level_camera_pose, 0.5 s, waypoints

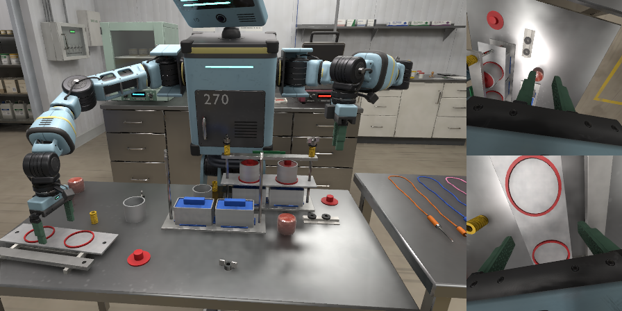R -537 532 794, 0 100 0, -18 0 -98, 110. L 303 280 842, -1 100 0, -8 0 -100, 29. Base. Camera 587, 0 35 94, 100 0 0
R366633449500600500482500402110 L576570460499600500492500400029 B500500500

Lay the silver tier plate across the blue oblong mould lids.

R366642449500600501482501402110
